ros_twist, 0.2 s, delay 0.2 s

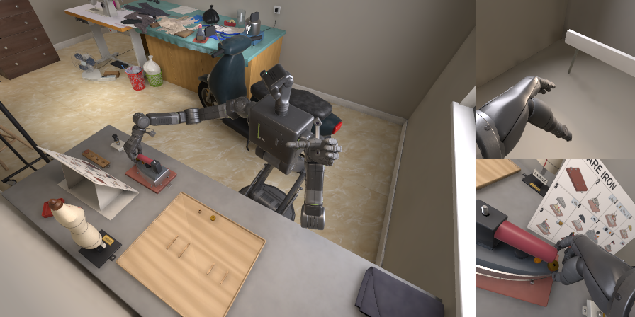R 577 -519 105, -2 1 -100, 99 11 -2, 11, tips 1 28 124, 29 64 125, 7 45 70, -10 42 62, -21 41 56. L 412 309 663, 84 -32 44, 0 -81 -59, 96, tips 15 12 123, 21 -106 124, 4 -106 125, -13 -107 122, -28 -104 102. Base. Camera 871 462 1088, -51 -44 -74, -67 74 3

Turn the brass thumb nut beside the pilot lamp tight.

right_twist: {linear: {x: 0.000, y: 0.000, z: 0.000}, angular: {x: 0.00, y: 0.00, z: 0.00}}
right_gripper: {position: 0.000}
right_thumb: {thumb_x: 0.043, thumb_y: 0.018, thumb_z: -0.003}
right_index: {index_x: -0.020, index_y: -0.033, index_z: -0.011}
right_middle: {middle_x: 0.000, middle_y: 0.000, middle_z: 0.000}
right_ring: {ring_x: 0.000, ring_y: 0.000, ring_z: 0.000}
right_little: {little_x: 0.000, little_y: 0.000, little_z: 0.000}
left_twist: {linear: {x: 0.000, y: 0.000, z: 0.000}, angular: {x: 0.00, y: 0.00, z: 0.00}}
left_gripper: {position: 0.096}
left_thumb: {thumb_x: 0.000, thumb_y: 0.000, thumb_z: 0.000}
left_index: {index_x: 0.000, index_y: 0.000, index_z: 0.000}
left_middle: {middle_x: 0.000, middle_y: 0.000, middle_z: 0.000}
left_ring: {ring_x: 0.000, ring_y: 0.000, ring_z: 0.000}
left_little: {little_x: 0.000, little_y: 0.000, little_z: 0.000}
cmd_vel: {linear: {x: 0.000, y: 0.000}, angular: {z: 0.00}}
